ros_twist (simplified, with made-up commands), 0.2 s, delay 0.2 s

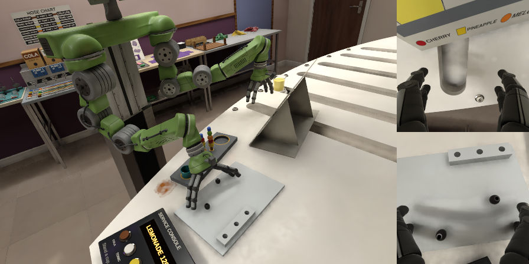R 550 -177 13, 49 -15 -86, -29 -96 0, 126, tips 18 -98 129, 18 99 131, -18 100 130, -18 -100 130. L 446 442 92, 0 0 -100, -28 -96 0, 126, tips 18 74 147, 18 -74 147, -18 -74 147, -18 74 147. Base. Camera 881 -604 595, -55 65 -52, 80 58 -14

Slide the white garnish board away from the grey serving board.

right_twist: {linear: {x: 0.055, y: -0.021, z: 0.000}, angular: {x: 0.01, y: -0.01, z: -0.04}}
right_gripper: {position: 0.126}
right_thumb: {thumb_x: 0.000, thumb_y: 0.000, thumb_z: 0.000}
right_index: {index_x: 0.000, index_y: 0.000, index_z: 0.000}
right_middle: {middle_x: 0.000, middle_y: -0.005, middle_z: 0.000}
right_ring: {ring_x: 0.000, ring_y: 0.000, ring_z: 0.000}
left_twist: {linear: {x: -0.003, y: 0.002, z: 0.000}, angular: {x: 0.00, y: 0.00, z: 0.00}}
left_gripper: {position: 0.126}
left_thumb: {thumb_x: 0.000, thumb_y: 0.000, thumb_z: 0.000}
left_index: {index_x: 0.000, index_y: 0.000, index_z: 0.000}
left_middle: {middle_x: 0.000, middle_y: 0.000, middle_z: 0.000}
left_ring: {ring_x: 0.000, ring_y: 0.000, ring_z: 0.000}
cmd_vel: {linear: {x: 0.000, y: 0.000}, angular: {z: 0.00}}
